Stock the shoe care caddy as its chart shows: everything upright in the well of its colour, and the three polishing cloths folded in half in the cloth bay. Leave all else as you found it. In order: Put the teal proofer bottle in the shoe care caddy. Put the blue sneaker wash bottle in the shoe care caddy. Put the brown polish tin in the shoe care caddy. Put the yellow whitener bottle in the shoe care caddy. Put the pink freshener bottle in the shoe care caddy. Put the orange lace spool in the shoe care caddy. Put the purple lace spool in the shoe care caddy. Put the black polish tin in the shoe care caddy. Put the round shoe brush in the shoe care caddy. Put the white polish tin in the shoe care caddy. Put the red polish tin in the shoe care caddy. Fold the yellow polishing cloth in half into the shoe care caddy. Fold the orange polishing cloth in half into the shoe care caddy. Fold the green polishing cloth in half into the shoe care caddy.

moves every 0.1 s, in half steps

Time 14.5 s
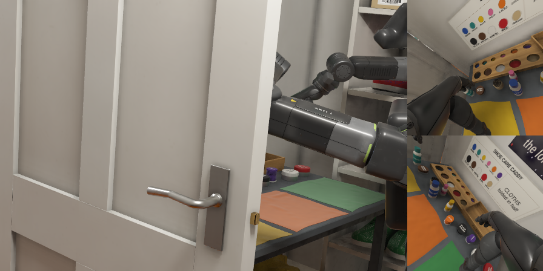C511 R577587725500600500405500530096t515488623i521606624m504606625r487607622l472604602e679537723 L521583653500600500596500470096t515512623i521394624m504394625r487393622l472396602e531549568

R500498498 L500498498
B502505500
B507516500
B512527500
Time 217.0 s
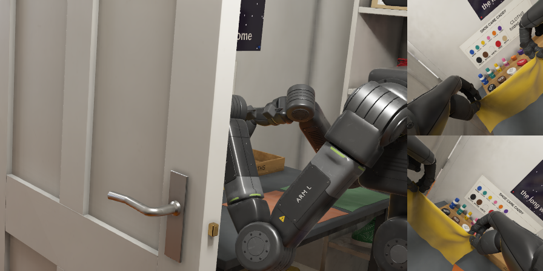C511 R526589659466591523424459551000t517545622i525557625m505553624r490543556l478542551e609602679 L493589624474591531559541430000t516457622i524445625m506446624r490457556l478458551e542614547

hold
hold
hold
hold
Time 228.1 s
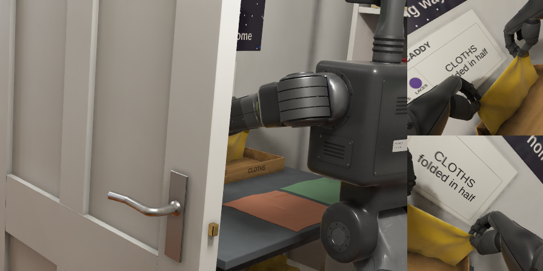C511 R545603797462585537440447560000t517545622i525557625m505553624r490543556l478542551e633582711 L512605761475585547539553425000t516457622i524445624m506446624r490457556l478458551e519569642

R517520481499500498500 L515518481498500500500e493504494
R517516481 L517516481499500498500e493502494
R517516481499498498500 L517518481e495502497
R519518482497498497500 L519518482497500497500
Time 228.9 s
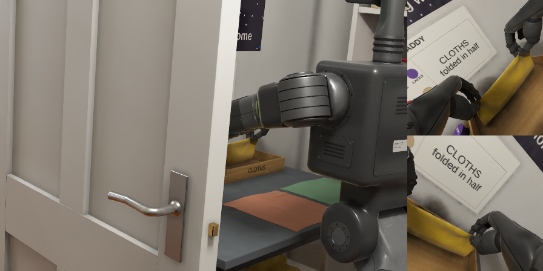C511 R552611791466588533438452562000t517545622i525557625m505553624r490543556l478542551e642588709 L519613755478588542541548423000t516457622i524445625m506446624r490457556l478458551e516571639

R517520481497500495500 L517518481494498499500
R517518481497500495500 L519518482495500497500
R517518481495500495500 L516516483495500497500
R516516483495500495500 L516514483495500497500
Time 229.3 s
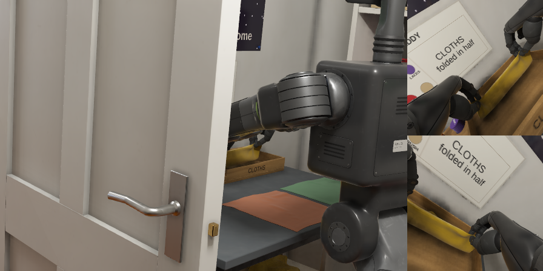C511 R555615788468590531436456563000t517545622i525557625m505553624r490543556l478542551e645590708 L522617752479590539542544421000t516457622i524445625m506446624r490457556l478458551e516573639

R516516483495500497500 L516514483495498497500
R517518481495500495500 L516516483495498497500
R517516481495500495500 L516514485495498497500
R517514481495500495500 L516512483493500496500
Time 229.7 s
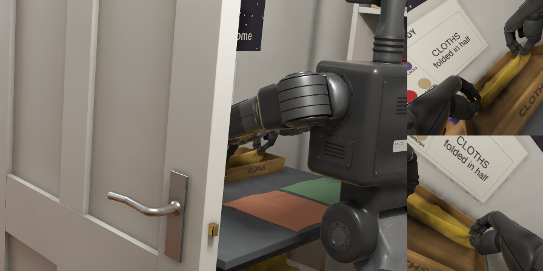C511 R559619785471592528435460564000t517545622i525557625m505553624r490543556l478542551e648591707 L526620749480591535544540420000t516457622i524445624m506446624r490457556l478458551e517575638

R519516482495500495500 L516510483493500496500
R516512485495500495500 L514510485495498497500
R513512487 L513510489497498497500
R511510488497500497500 L511508490497500497500
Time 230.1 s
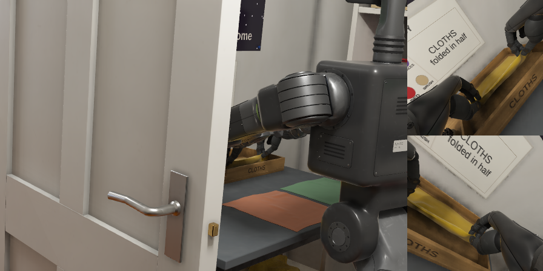C511 R562622782474593525434464566000t517545622i525557625m505553624r490543556l478542551e651592706 L528623747482593532546536419000t516457622i524445625m506446624r490457556l478458551e517576638

R509508488497500497500 L509506490496500499500e501496502
R506504491 L507504489
R504504491 L504502493498500500500
R503500495
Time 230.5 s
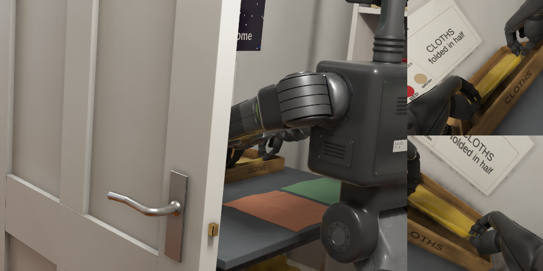C511 R563624781475594524434465566000t517545622i525557625m505553624r490543556l478542551e653593705 L530624745483594530546535418000t516457622i524445625m506446624r490457556l478458551e517576638

hold
hold
L501496496
hold
hold
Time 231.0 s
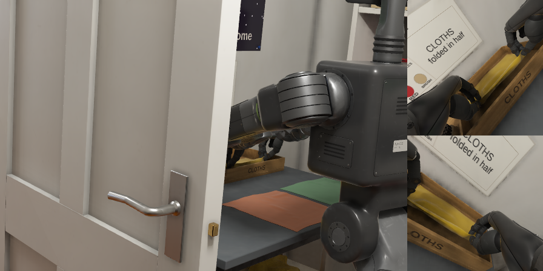C511 R563624781475594524433465566000t517545622i525557625m505553624r490543556l478542551e653593705 L530624745483594530546534418000t516457622i524445625m506446624r490457556l478458551e517576638

Ri497489496 Li498509497
Rt499506497i498494498m501498499r500499502l500499501 Lt501493497i499504498m500502498r500501502l501501501
Rt498492501i499503500m501507501r500498507l501498506 L501498496t500507500i500495500m501494500r500502507l501502505
Rt498483502i499509500m501513502r500498508l501498505 Lt499515502i500490501m501489502r500502508l501502507
Rt498482503i499510500m500513502r500499507 Lt499517502i500489501m501488502r500501507l500501504
Rt499487502i500508500m500508501r500500504l500500502 Lt499512502m500492501r500500504
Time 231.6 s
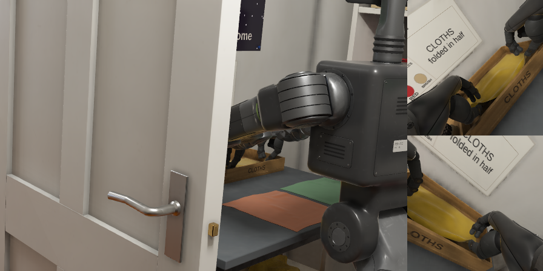C511 R563624781475594524434465566016t515532624i524564625m506564625r490540564l479539556e653593705 L530624745483594530546534418017t515468624i524436625m507436625r490460564l479460557e517576638

Ri500503500 Lt500505501i500497500m500497500l500500502
Rl500500502 Ll500501502
Rt500495500l500500502 Ll500501502
Rt500494500
hold
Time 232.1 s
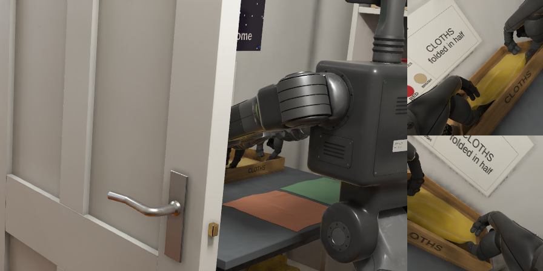C511 R563623781475594524433465566021t515531623i524567625m506567625r490540566l478539559e653593705 L530624745483594530546534418024t515472624i524433625m506433625r490460566l478461559e517576638

Rt499492501
L503498495
Rt499491501
R503500495500500498500t499491501 L506498493t499502500
Rt499490501
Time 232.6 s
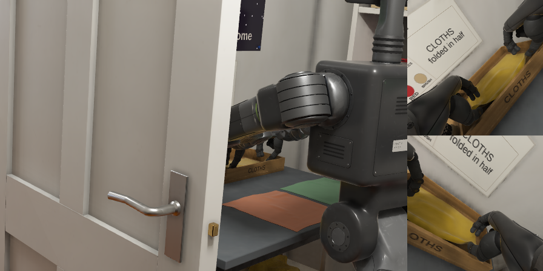C511 R563623781475594524433465566022t515530624i524567625m506567625r490540566l478539559e653593705 L530624745483594530546534418023t515471624i524433625m506433625r490460566l478461559e517576638

Lt500504500
Rt499490502
Rt499489502 Lt500506501
Lt500507501
hold
Rt500490501 Lt501508501
R506498493 L506496493
R508496492 L506492491500500498500t501508501
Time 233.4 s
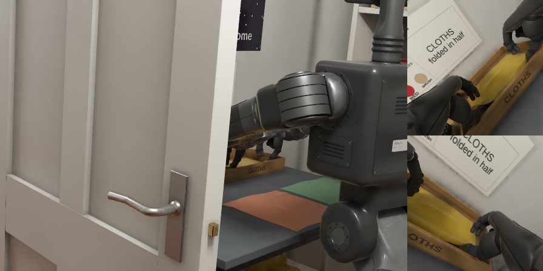C511 R563623781475594524433466566025t515526625i524567625m506567625r490540566l478539559e653593705 L530624745483594530546534418023t514471624i524433625m506433625r490460566l478461559e517576638

R509492490499500498500t500491500 L509488488499500498500t501508501
R511488488497500497500 L509486488
R511484486497500497500 L511482486496500499500
R511482486497500497500t500495500 L512480484497500497500
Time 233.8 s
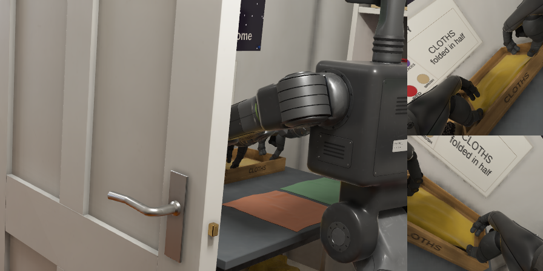C511 R564621780477595523433467566027t515524624i524567625m506567625r490540566l478539559e654592706 L532621743484595528546532417025t515473624i524433625m506433625r490460566l478461559e516575637

R512480484495500495500 L510478482495500497500
R513476480495500495500t499496500 L511476478495498497500t502506501
R514474475495498495500 L512474474495498497500
R514472468495498495500t499497501 L515470471493498496500
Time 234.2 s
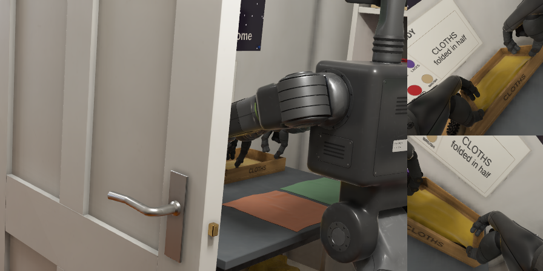C511 R567617776480596519431472567030t514521624i524567625m506567625r490540566l478539559e657590706 L534617739486596524547528417029t516477625i524433625m506433625r490460566l478461559e513574637

R514472468495498495500t500502501e519484508 L512472468493498496500t500502501
R510472467496498493500t501506500 L509472469493498496500t499496500
R509474469496498493500 L507474469493498496500t499494499e486486497
R507476469495498495500 L509474471495498495500e486484497
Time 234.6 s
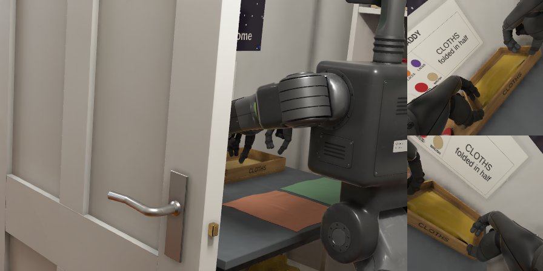C511 R569612770484597516430477567026t515526625i524567625m506567625r490540566l478539559e660588707 L536612733488597520549523416026t515474625i524433625m506433625r490460566l478461559e511572636

R508478473495498497500 L508478473495498497500
R510480476495498497500t500501500 L508482475495498497500
R507484479495498495500 L509482479
R505486481 L506484481497498497500
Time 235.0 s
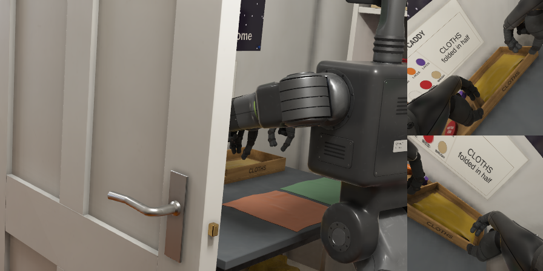C511 R571609766486598513428481567025t515527625i524567625m506567625r490540566l478539559e662586708 L538609729490598517550520416025t515473624i524433625m506433625r490460566l478461559e509570635

R504488484 L504486484
R503488486499498498500 L501490488496498499500
R504492491 L502492492498500500500
hold
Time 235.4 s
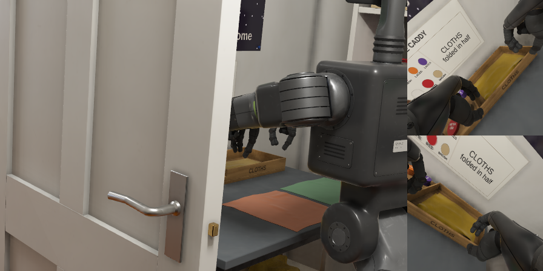C511 R572608764487598512427483566025t515527625i524567625m506567625r490540566l478539559e663586708 L539607727490598515551518416025t515473624i524433625m506433625r490460566l478461559e508569635

hold
L499498496
hold
hold
B498500500
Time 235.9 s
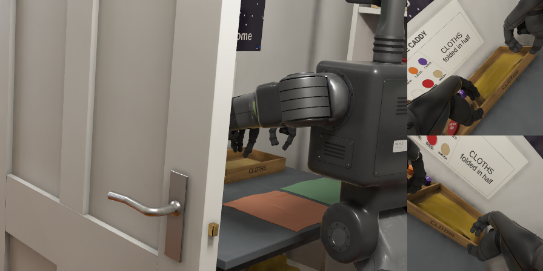C511 R572608764487598512427483566025t515527625i524567625m506567625r490540566l478539559e663586708 L539607727491598515551518416025t515473624i524433625m506433625r490460566l478461559e508570635

B489501500
B474502500
B458504500
L507490487 B450504499
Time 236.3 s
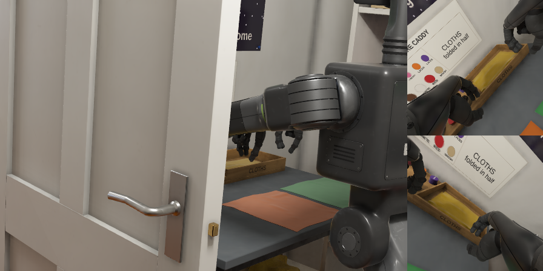C511 R578608754487599511427483566025t515527625i524567625m506567625r490541566l478539559e669585700 L545608717491598515551517416025t515473624i524433625m506433625r490460566l478461559e512570626

B451504499
B460503499
B475502500
hold
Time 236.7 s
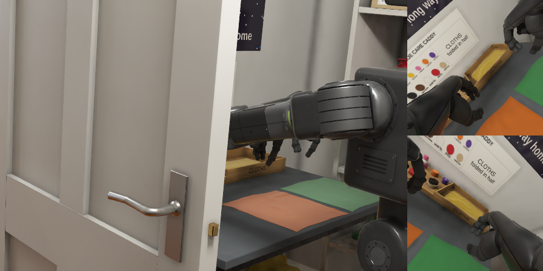C511 R587607740487598512428482567025t515527625i524567625m506567625r490541566l478539559e677586686 L554607703490598516551519416025t515473624i524433625m506433625r490460566l478461559e522570613

hold
hold
hold
hold
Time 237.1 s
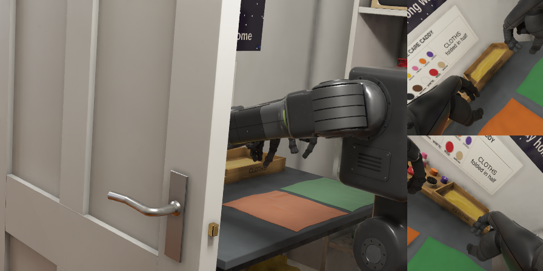C511 R585608742487599511427483567025t515527625i524567625m506567625r490541566l478539559e677586686 L552608706491598515551517416025t515473624i524433625m506433625r490460566l478461559e522570613

hold
hold
hold
hold
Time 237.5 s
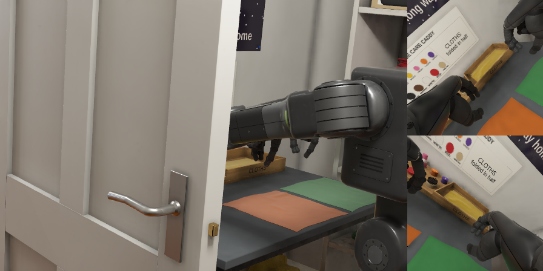C511 R586608742487598512428483567025t515527625i524567625m506567625r490541566l478539559e677586686 L553608705491598515551518416025t515473624i524433625m506433625r490460566l478461559e522570613

hold
hold
R500498490t500495500i500505500m500505500 L500498490t500506500i500494500m500494500
R500500484t500489500i500511500m500511500 L497500485t500512500i500489500m500489500
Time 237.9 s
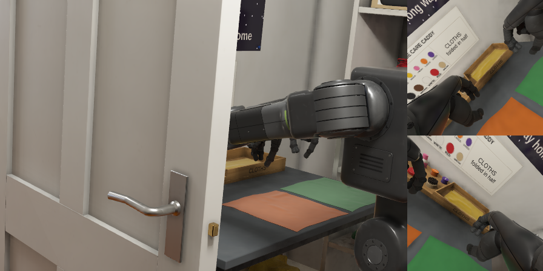C511 R586608741487598512427482567029t515525625i524569625m506569625r490541566l478539559e677586686 L553608704491598515551518416030t515475624i524431625m507430625r490460566l478461559e522570613

R500502475499498498500t500489500i500511500m500511500 L497504477499498498500
R499504469 L499504469497498497500
R499506459497496495500 L499506459497496497500
R499508451497496495500 L499506451497496497500i500499500m500499500
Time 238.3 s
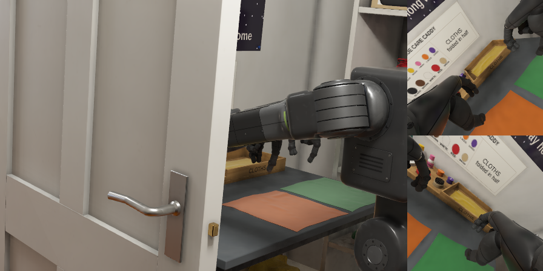C511 R586609735489599510426485565047t515516625i524578625m506578626r490541566l478539559e678586685 L552609698492599513553516417047t515485624i524422625m507422625r490460566l478461559e519571610

R499508442495494495500 L497510442495496497500
R499510434495494495500 L497510436493496496500
R499512426495494495500 L496512427493494496500
R498514419496494493500 L498514421493494494500e472512463
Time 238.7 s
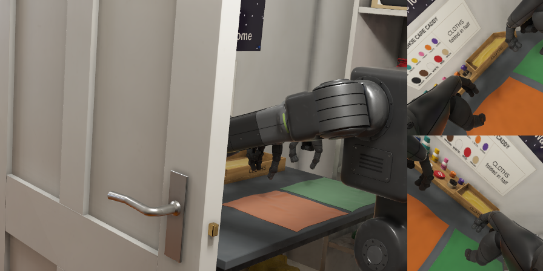C511 R585612722492599507423489563048t515516625i524578625m506579626r490541566l478539559e681588683 L552612686494599509556511418048t515485624i524422625m507422625r490460566l478461559e514574604

R499514418494494492500 L498516419493494494500e470510460
R499512418494494492500 L496514419491494494500
R499514418494492492500 L496516419491494494500
R498516419496492493500 L496516419491494494500
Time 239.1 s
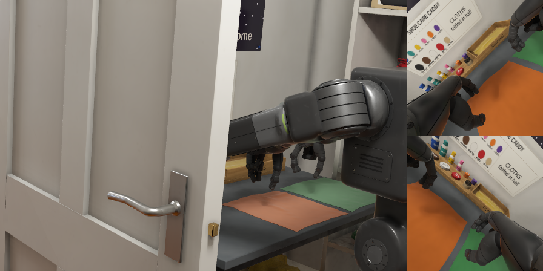C511 R585615706497600503420496560048t515516625i524578625m506579626r490541566l478539559e681590682 L551615670498600504560505420048t515485624i524422625m507422625r490460566l478461559e509577596

R497520425496494493500 L498520428493494496500
R497526434496494493500 L499526436493494496500
R499532451 L499534452495496497500
R501540467497498497500 L497540469
